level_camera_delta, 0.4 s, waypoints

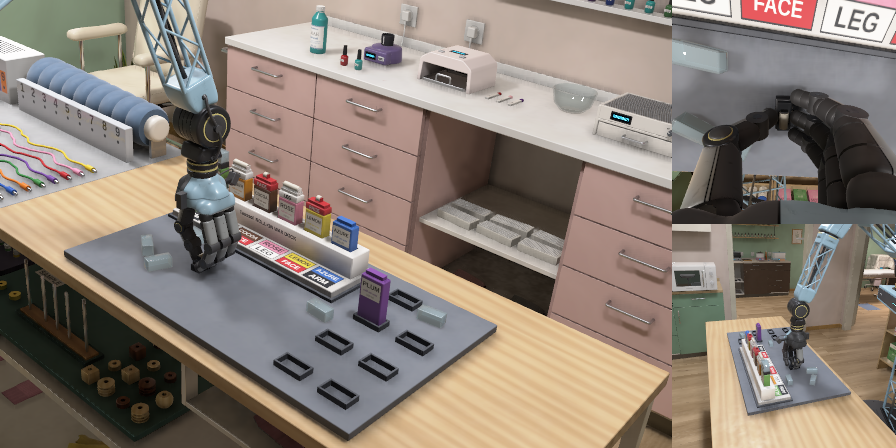R -203 803 1440, 3 100 -2, 80 -3 -60, 15, tips 0 -20 175, 30 17 178, 0 18 178, -30 18 178. Camera 1692, 3 44 90, 100 -8 0

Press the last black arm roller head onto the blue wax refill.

R500477500500500500485t500504499i500498500m500496499r500498499
